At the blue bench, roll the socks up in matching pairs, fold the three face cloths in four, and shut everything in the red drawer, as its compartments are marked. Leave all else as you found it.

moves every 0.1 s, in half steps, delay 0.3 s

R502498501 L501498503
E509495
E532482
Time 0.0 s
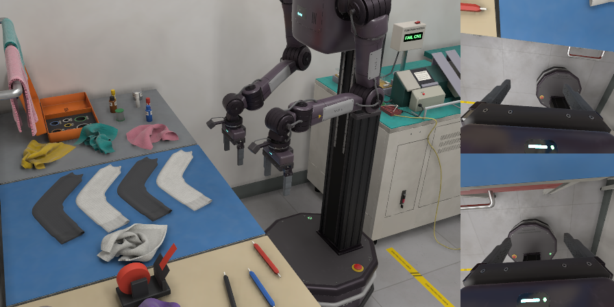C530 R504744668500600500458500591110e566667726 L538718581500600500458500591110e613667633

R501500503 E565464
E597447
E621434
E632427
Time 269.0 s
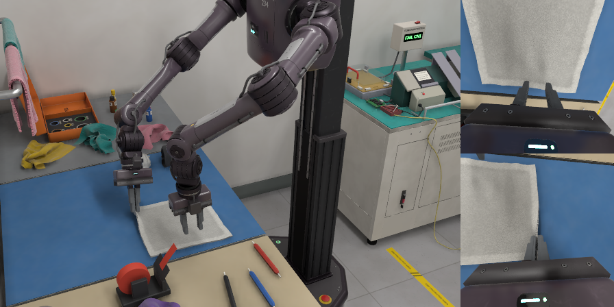C530 R429733566506587451411483458002e464638655 L470729538504600502591495542038e524613522

Le494528517
Le513534506
Le512536508
Le511534510
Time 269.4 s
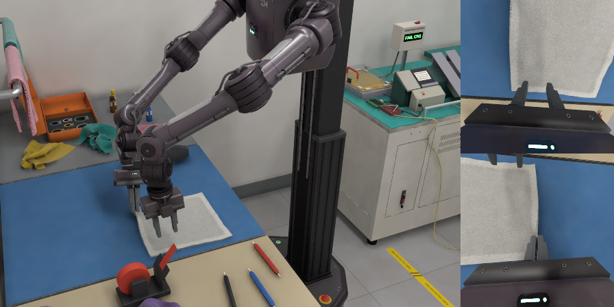C530 R429733566506587451411483458002e464638655 L458729535505600503591494542038e516618530

L502498501e510534511
Le509534513
Le508534515
Le508532517
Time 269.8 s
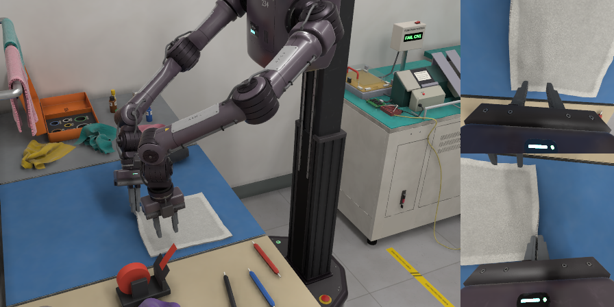C530 R429733566506587451411483458002e464638655 L458729535505600503591494542038e520625531

Le505530518
Le504530520
Le503530521
Le503528521
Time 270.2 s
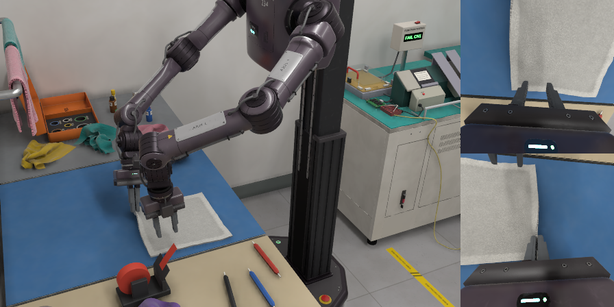C530 R429733566506587451411483458002e464638655 L458729535505600503591494542038e524632533

Le502526523
Le502526523
Le501526525
Le501524525
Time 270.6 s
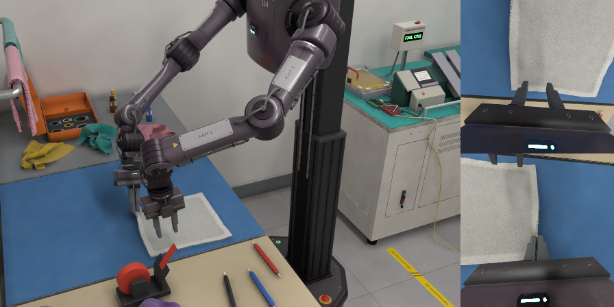C530 R429733566506587451411483458002e464638655 L458729535505600503591494542038e526639537

Le501522527
Le502522528
Le502522529
Le502522529
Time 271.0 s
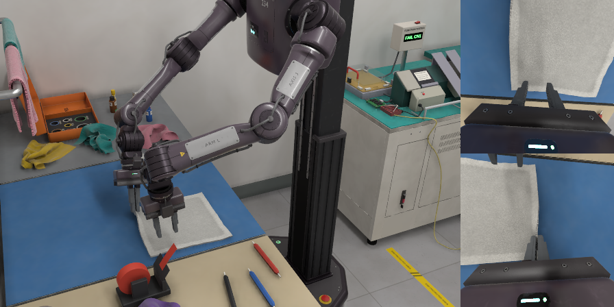C530 R429733566506587451411483458002e464638655 L458729535505600503591494542038e528645542

Le502522529
Le503522530
Le504520533
Le505520531
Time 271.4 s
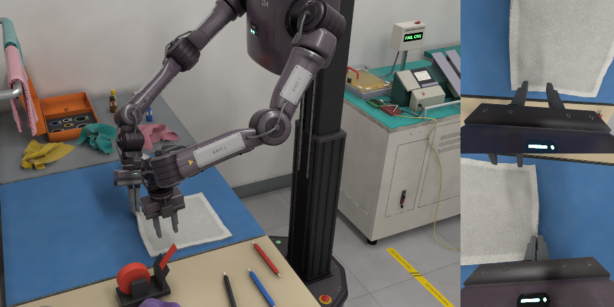C530 R429733566506587451411483458002e464638655 L458729535505600503591494542038e530649546

Le505518531
L496498500498500499504e498508523
L471498495501500498500e470482497
L452500489501500498500
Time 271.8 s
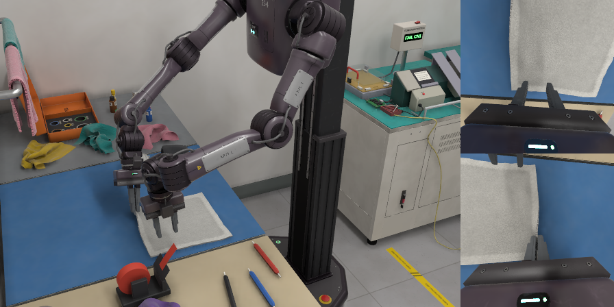C530 R429733566506587451411483458002e464638655 L458729535505600503591494542038e532656556

L453508487
L465520490
L472532494
L478536494
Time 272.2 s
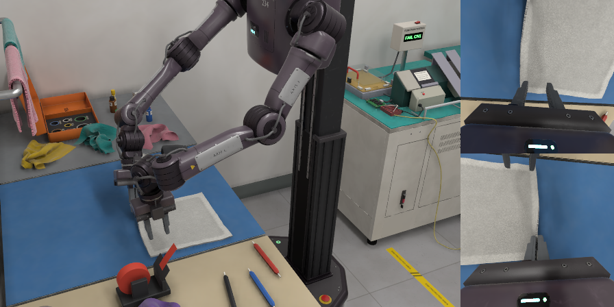C530 R429733566506587451411483458002e464638655 L450730533507600503590492542042e524650554

L486530496
L492518498499500502494
L499506502
L503504504499500502490
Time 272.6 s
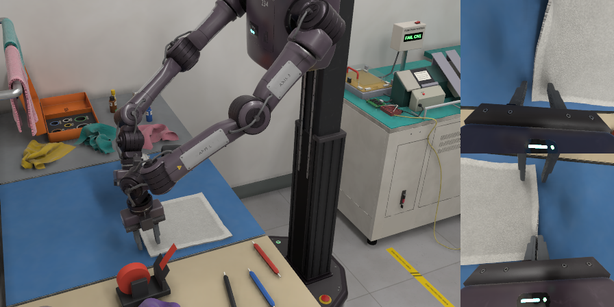C530 R429733566506587451411483458002e464638655 L444738531507600503590492542042e514641553

L507504503
L510502507500500500493
L514502509
L515504509500500500491
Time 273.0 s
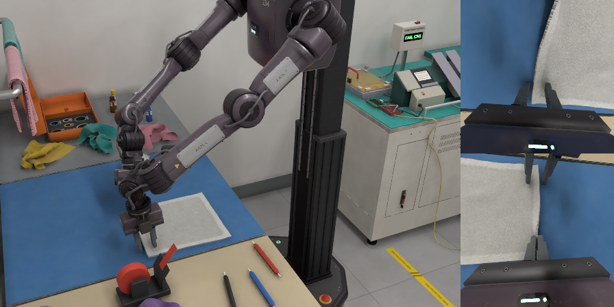C530 R430733566506587451411483458002e464638654 L444739531506600503591493542031e513640553

L517504510500500500500
L514504509499500502495
L517504510500500500500
L517504510501500498496
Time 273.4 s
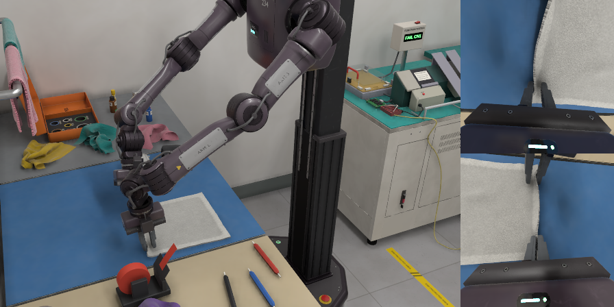C530 R429733566506587451411483458002e464638655 L445739531506600503590493542015e516643553

L519504511
L520506509
hold
L516506508
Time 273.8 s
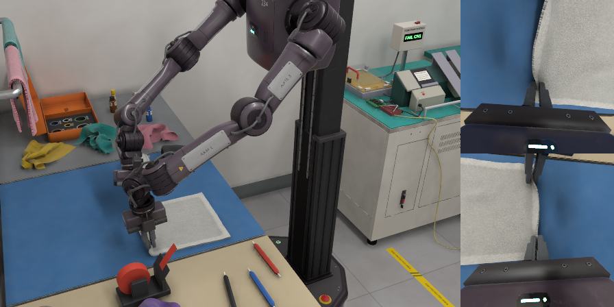C530 R429733566506587451411483458002e464638655 L446738532506600502591494542007e518645553

hold
L514502507500500500500
L515494509499500502500
L516484508497500505500
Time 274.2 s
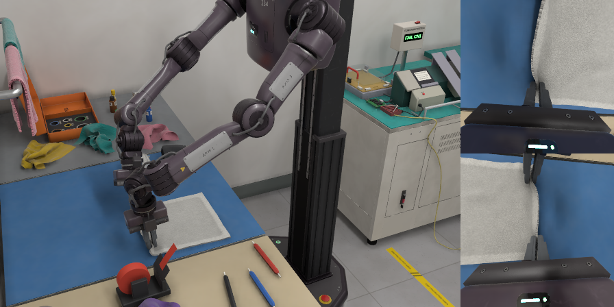C530 R429733566506587451411483458002e464638655 L447738532506600502591494542007e519646553

L513478506497498507495
L509478504497498505500
L505486503498500504500
hold
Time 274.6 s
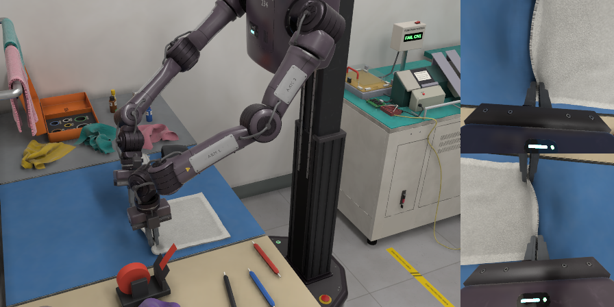C530 R429733566506587451411483458002e464638655 L449736533501600500591498542005e526651553

L501498503
hold
hold
hold
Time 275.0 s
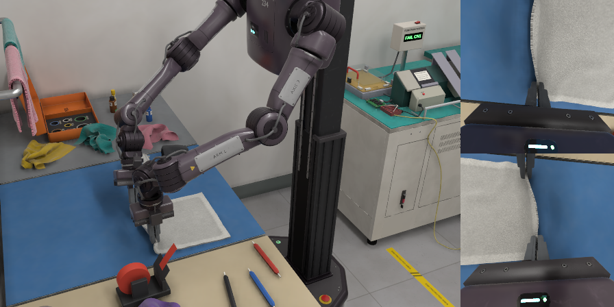C530 R429733566506587451411483458002e464638655 L449734533500600500591500542003e528652553

hold
R512476508 L509480504496500509500
R521454512 L516462508491500518500
R528444515 L524452511490500522500
R534442516 L527450513491500520500
R538446518499500502500 L533454515494500513500
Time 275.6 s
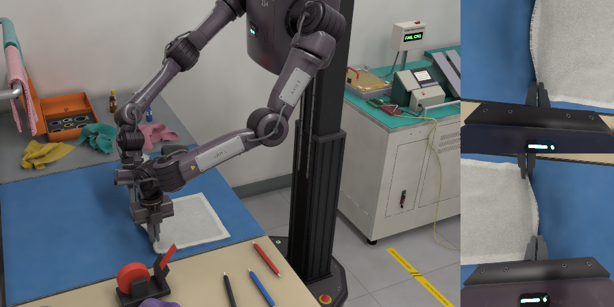C530 R430730566506587451411483458002e462640662 L450732533496600498590505542003e535656554

R542454520499500502500 L534460516497500507500
R545464521497500501500e496504547 L536468517
R547470522496500503500 L541474517498500504500
R551480524497500507500 L544482519496500509500
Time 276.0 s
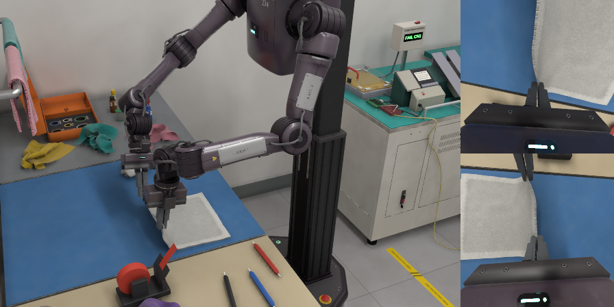C530 R438718570505587451411481459002e460642675 L456721536483598492589519542003e548662557

R553488523495500511500 L547490518495500511500
R556494522494500513500 L547494518494500513500
R553498523494498513500 L547498518493500514500
R552508522492498516500 L546504519491500518500
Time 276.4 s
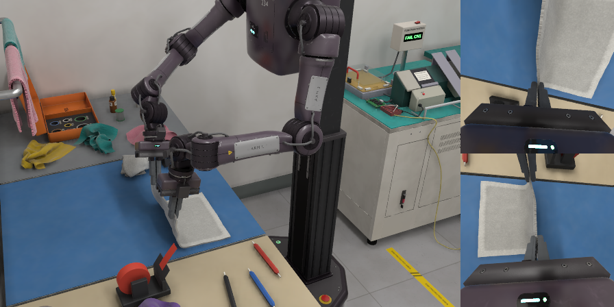C530 R448713575501586449412476459002e461644686 L465717539478597490588524541003e560665561

R552518522490500522500 L544512519490500522500
R552526522486500524500 L542522520488502525500
R550534521486500524500 L540528519488502525500
R544538519488500525500 L539530516490500526500
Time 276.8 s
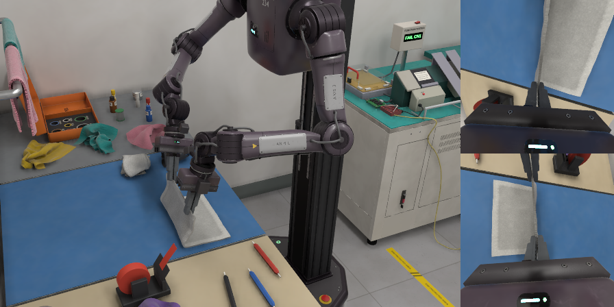C530 R460714579491583444416464460002e466647696 L475717543467593484584536540003e582658550

R539540516487502527500 L534532512489500528500
R535544519485502526500 L532536508487498527500
R534544518486500524500e520520485 L530538507486498524500
R532546517491500520500 L529542509488498521500
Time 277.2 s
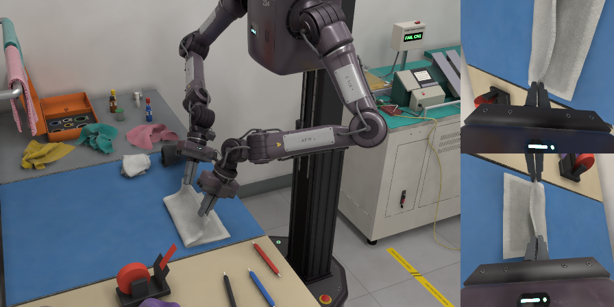C530 R471722583477574437424446464002e471651702 L484724547450584478576554535003e594645538

R528544515492502516500 L524542509491498515500
R520528509 L514526507
L505508503498500504500
hold
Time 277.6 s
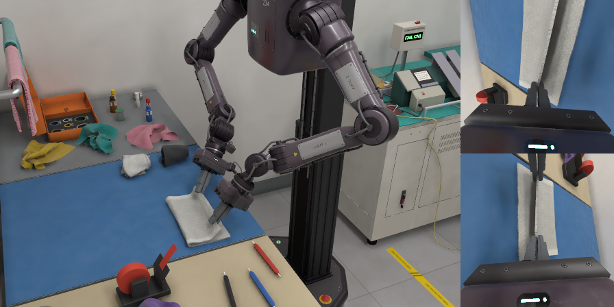C530 R479732587465564432434432469002e476655699 L491733549438572471566569530003e596647542

hold
R499498502499500502500
hold
L505498503
